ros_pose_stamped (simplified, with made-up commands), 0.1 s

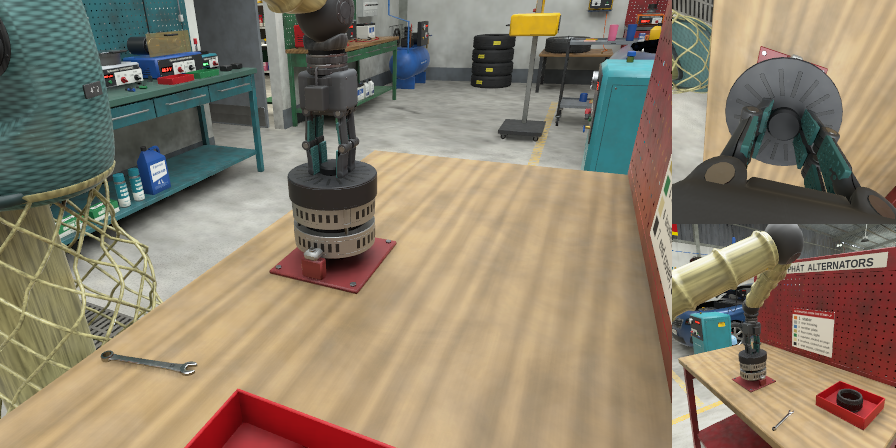R 717 -203 186, 0 0 -100, 93 -36 0, 39. Camera 802 -954 424, -10 90 -42, 100 9 -4
pose: {position: {x: 0.7174, y: -0.2033, z: 0.1858}, orientation: {x: 0.824, y: 0.567, z: 0.000, w: 0.001}}
gripper: {position: 0.0391}

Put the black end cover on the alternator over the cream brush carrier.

pose: {position: {x: 0.7170, y: -0.2031, z: 0.1854}, orientation: {x: 0.824, y: 0.567, z: 0.000, w: 0.000}}
gripper: {position: 0.0550}
